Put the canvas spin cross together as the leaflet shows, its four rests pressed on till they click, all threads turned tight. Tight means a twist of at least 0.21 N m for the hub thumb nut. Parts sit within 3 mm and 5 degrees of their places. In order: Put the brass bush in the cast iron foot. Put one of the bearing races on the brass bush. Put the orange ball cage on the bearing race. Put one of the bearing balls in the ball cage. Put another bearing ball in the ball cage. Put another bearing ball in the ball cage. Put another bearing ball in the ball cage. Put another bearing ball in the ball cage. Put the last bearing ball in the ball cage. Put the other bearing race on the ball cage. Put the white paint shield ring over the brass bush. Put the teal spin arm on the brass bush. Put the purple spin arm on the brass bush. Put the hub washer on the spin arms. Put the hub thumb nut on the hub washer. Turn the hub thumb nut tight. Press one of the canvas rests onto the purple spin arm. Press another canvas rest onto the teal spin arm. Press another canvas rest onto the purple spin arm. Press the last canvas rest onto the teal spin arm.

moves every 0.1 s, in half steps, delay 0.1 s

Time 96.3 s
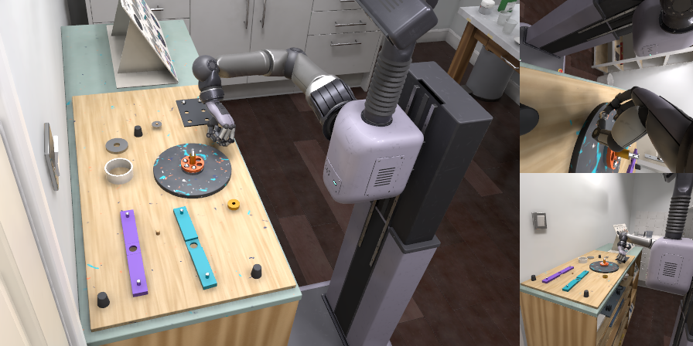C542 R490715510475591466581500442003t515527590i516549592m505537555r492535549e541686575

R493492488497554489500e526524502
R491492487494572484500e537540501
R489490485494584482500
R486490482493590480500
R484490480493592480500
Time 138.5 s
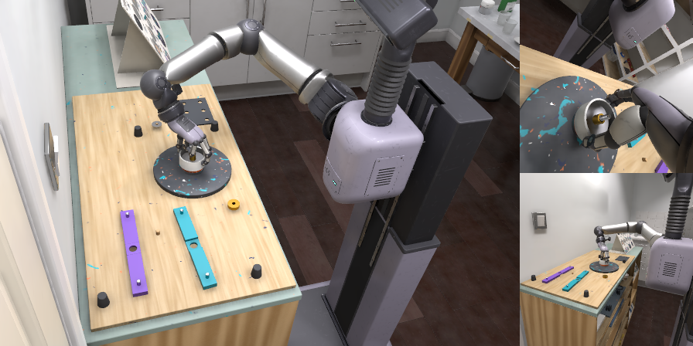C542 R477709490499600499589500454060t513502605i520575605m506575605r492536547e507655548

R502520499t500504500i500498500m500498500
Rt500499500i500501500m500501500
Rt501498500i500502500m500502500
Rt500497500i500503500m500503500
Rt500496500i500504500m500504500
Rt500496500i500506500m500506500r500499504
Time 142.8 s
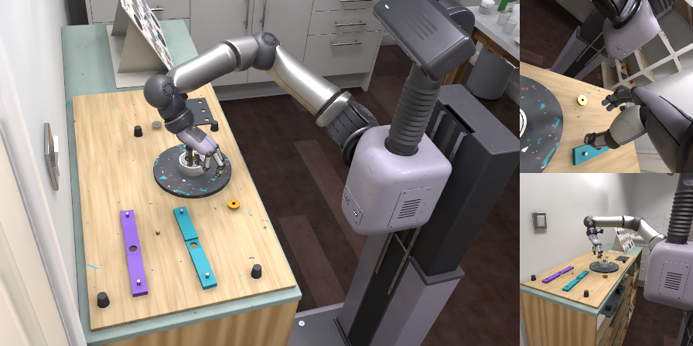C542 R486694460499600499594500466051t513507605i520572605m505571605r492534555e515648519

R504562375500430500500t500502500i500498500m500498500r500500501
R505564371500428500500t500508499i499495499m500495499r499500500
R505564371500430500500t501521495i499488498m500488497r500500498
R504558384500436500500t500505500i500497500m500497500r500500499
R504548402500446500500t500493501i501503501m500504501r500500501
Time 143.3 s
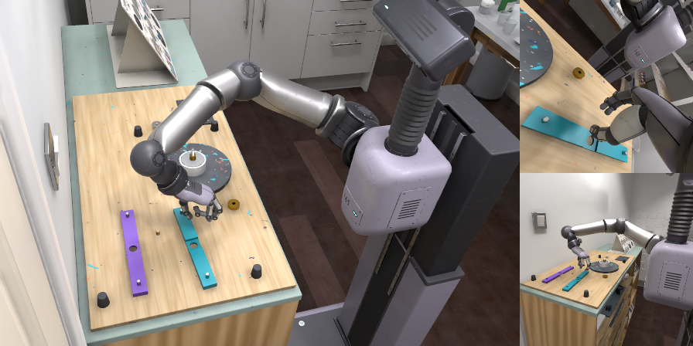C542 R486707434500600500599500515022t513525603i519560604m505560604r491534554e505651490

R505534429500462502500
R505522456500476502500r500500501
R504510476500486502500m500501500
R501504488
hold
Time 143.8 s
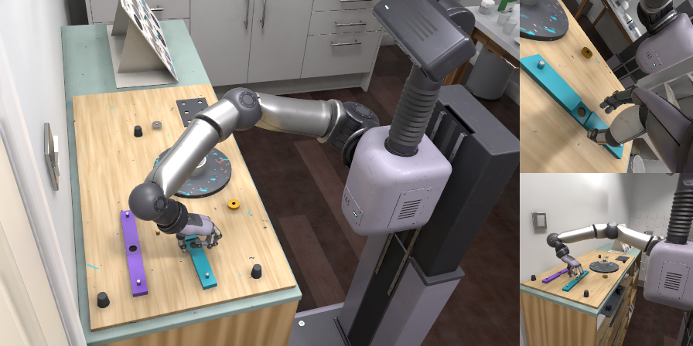C542 R486713422500600500592500538039t513514605i520565606m505566605r492534556e504657471

hold
R502500500500500500500
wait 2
R502498499
R502500499
R504508499
R504518501t500505500i500495500m500496500
R504526501t500506500i500494500m500495500
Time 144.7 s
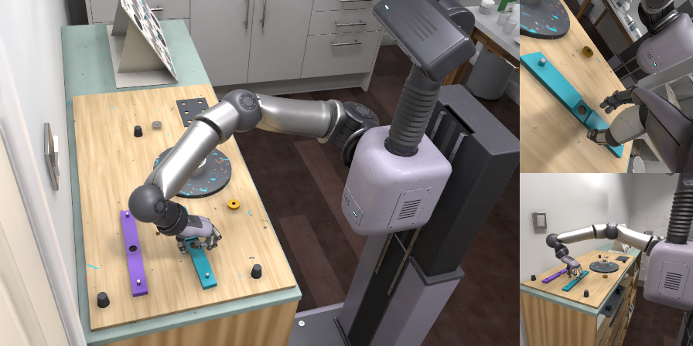C542 R486714421500600500592500539039t513514605i520565606m505566605r492534555e505657470

R504528501i500494500m500495500
R504520501t500505500i500494500m500495500
Rt500504500i500499500m500495500
Rt500499500m500495500
Rt500506499i499495499m500499500
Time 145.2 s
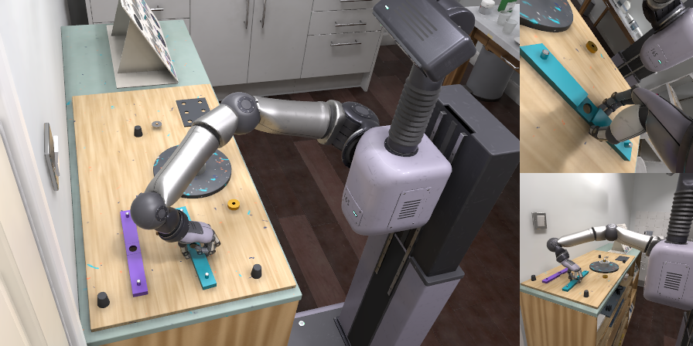C542 R487719421500600500592500539027t513519605i521559606m505559605r492534555e504659470

R502500499t501515496i499490498m500495498r500500498
Rt502524492i498487496m499491496
Rt502525491i498487496m499490495r500500497
Rt502525492i498486496m499489496
Rr500500498
Rr500500498
Rr500500498
hold
R502492500r500500498
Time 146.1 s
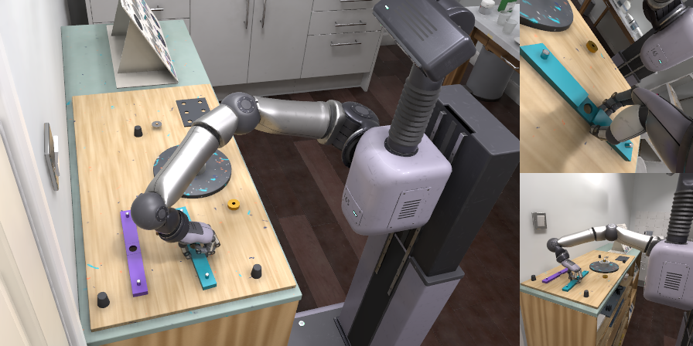C542 R487719421500600500592500539024t512520604i520557605m505558605r492534551e504659470

R502482500
R500472506e499494512
R498466516r500501498
R499470522500504500500
R498476524502512500500
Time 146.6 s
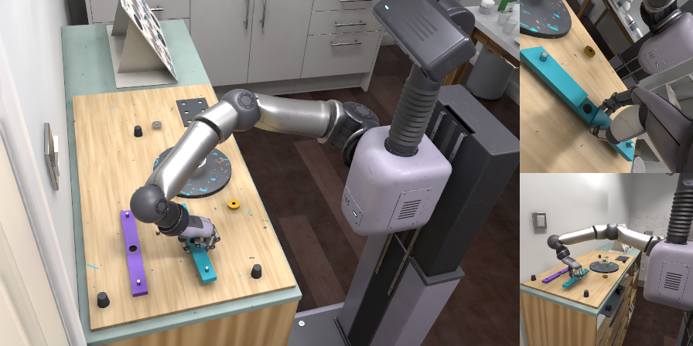C542 R486715423500600500592500539024t512521604i520557606m505558605r492534548e504658471

R498482526502530499500
R496482532504552499500r500501499
R496482542505572497500
R493480552505584497500
R491478560505590497500
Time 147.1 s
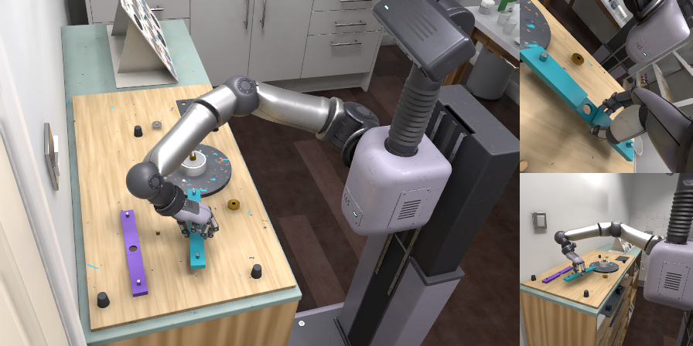C542 R485711430501600502600499508024t512521604i520557606m505558605r492536547e503655481

R490476566505592497500
R491478570505592497500
R490478572505590497500
R490478572507590498500
R490476572507590498500e550496613
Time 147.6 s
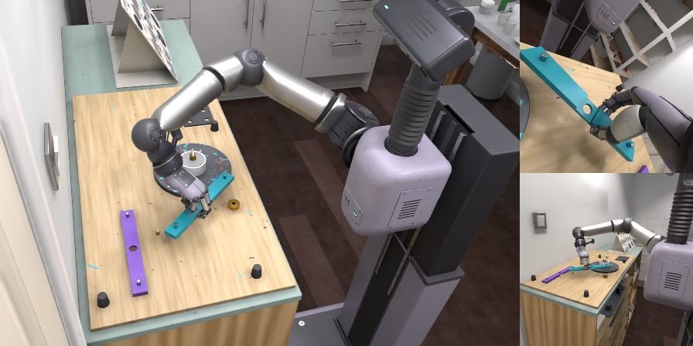C542 R483707445505600504583498444024t512521604i520557606m505558605r492536546e507651504

R490478572505592497500
R490478572505592497500
R488478573503590497500
R490478572501590494500
R489478571498590493500
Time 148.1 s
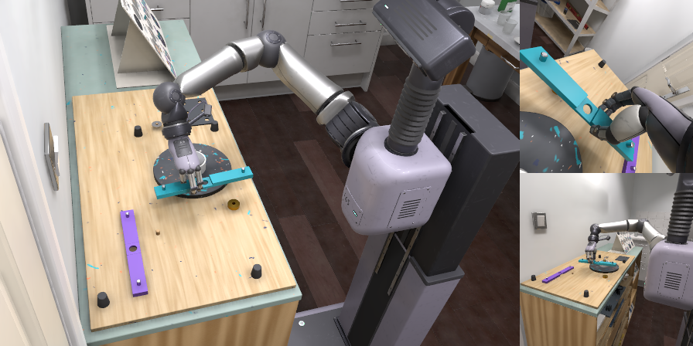C542 R480702460509600503530500405024t512521604i520557606m505558605r492536546e519651527

R490478572498590493500
R490478574497590495500
R490478572497590495500
R489480569497590495500e564594557
R490480566498592493500
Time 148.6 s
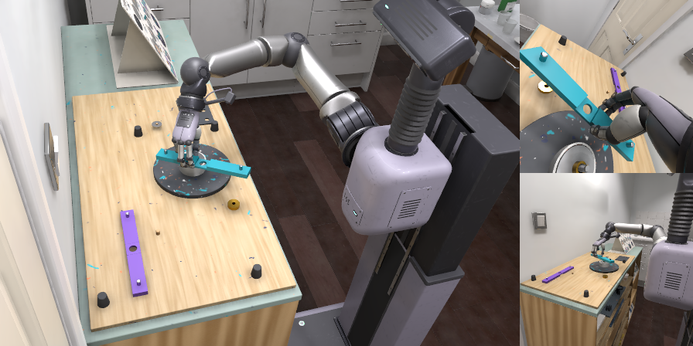C542 R478698476512599493464498407024t512521604i520557606m505558605r492536546e536659545

R490484564498592493500
R491486560498594493500
R493490552499588496500e534560513
R494494542499578496500
R495500536499560496500
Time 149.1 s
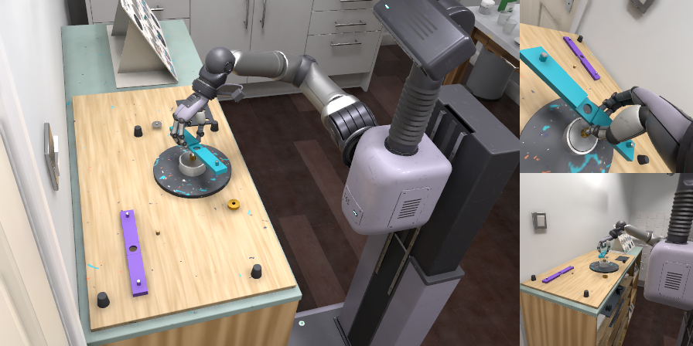C542 R476695489508598484414499448024t512521604i520557606m505558605r492536546e546678551

R494504533499538498500
R494518532500520498500
R496534526
R498544518
R500542508
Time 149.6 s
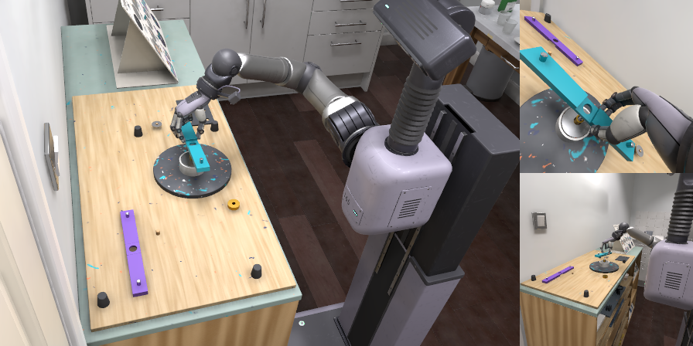C542 R475699496506598482405500469024t512521604i520557606m505558605r492536546e549684552

R501532502
R500520498
R500510498
hold
hold
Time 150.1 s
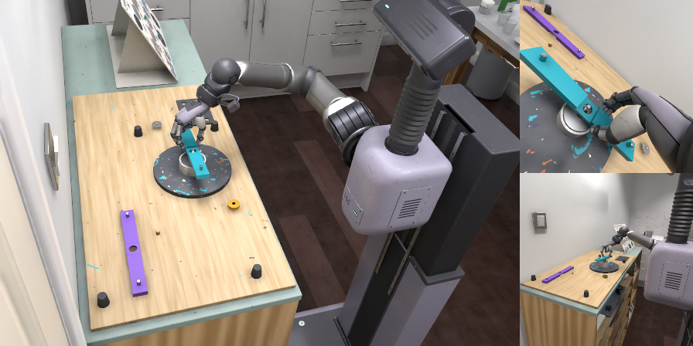C542 R474705497506598482405500469024t512521604i520557606m505558605r492536546e552687552

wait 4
R499498498
hold
hold
hold
R500502498498502500500
R502506500
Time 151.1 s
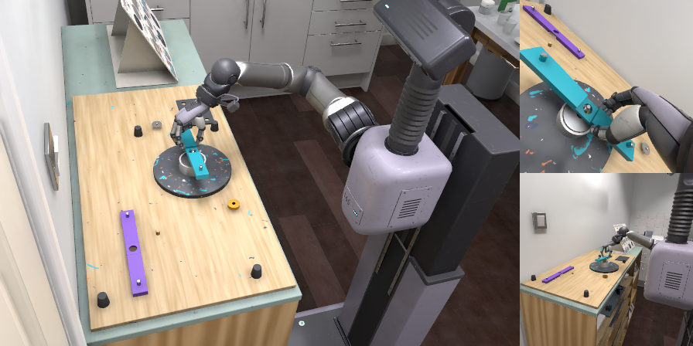C542 R474705496506598482405500469024t512521604i520557606m505558605r492536546e551687552

R502508500
R502506499498500500500
R501504496
R501502494
R502500492502500500500
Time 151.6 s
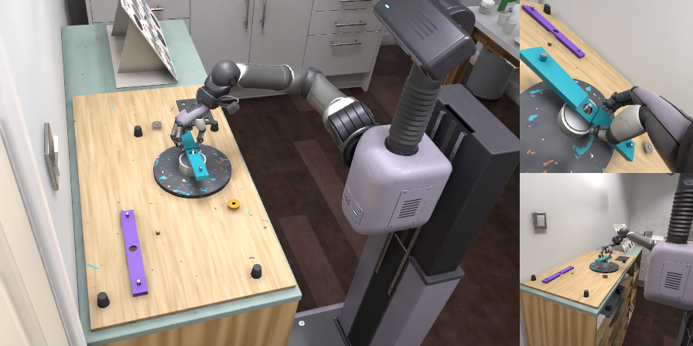C542 R474706496506598481405500470024t512521604i520557606m505558605r492536546e552688552

R502500490504500501500
R502498492510500502500
R504498493517500506500
R503498495521500507500
R501500494523500508500
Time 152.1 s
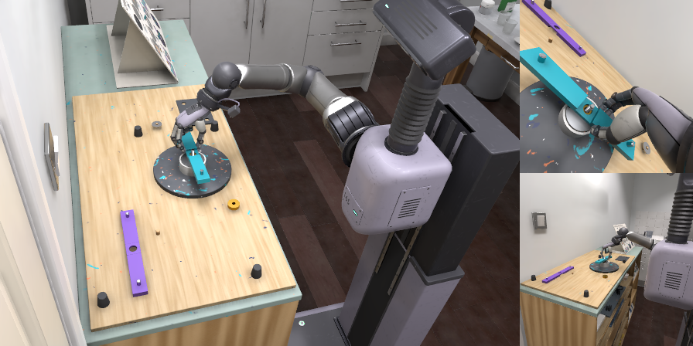C542 R475706496504599487405500470024t511521604i520557605m505558605r492536546e551687552

R501504496
R500508498
R500508498
R500508500502500500500t503519494i499489497m500492497
Rt501507499i500496499m500497499
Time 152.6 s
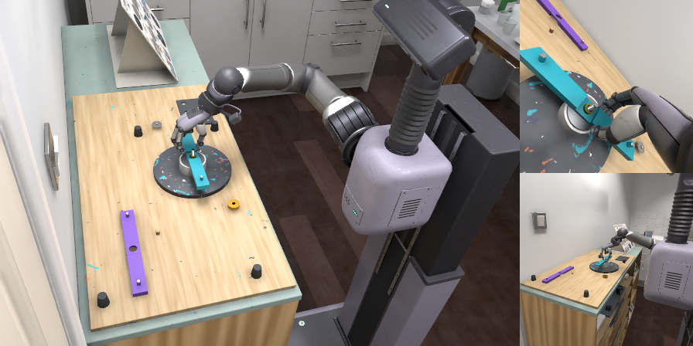C542 R475708496502600495405500470024t512521604i520557606m505558605r492536546e551685552

R500502498t500499500i500501500m500501500
Rt500498500i500502500m500502500
Rt500497500i500503500m500503500
Rt500496500i500504500m500504500
Rt500495500i500506500m500506500r500499504
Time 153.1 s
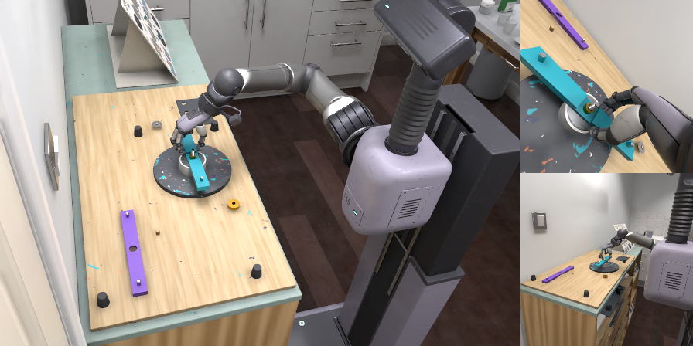C542 R475708496502600496405500470031t512517605i520560606m505561605r492536546e551685552

Rm500504500r500499505
Rt501498500r500500506
R500490498r500499505
R501474496r500499504
R497458487
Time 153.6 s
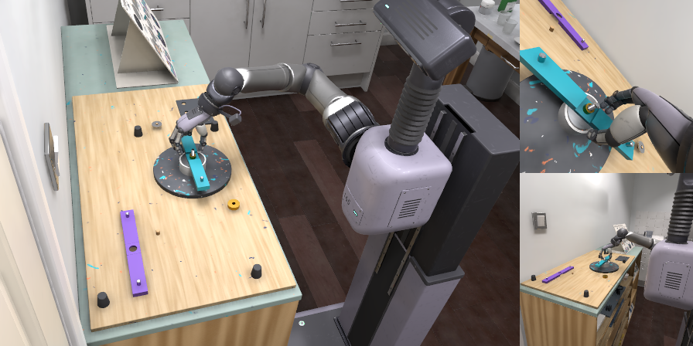C542 R475708496502600496405500470040t513513605i520566606m505565605r492534554e551685552

R491450471
R482452448
R475462428
R465478407502500500500
R459492385
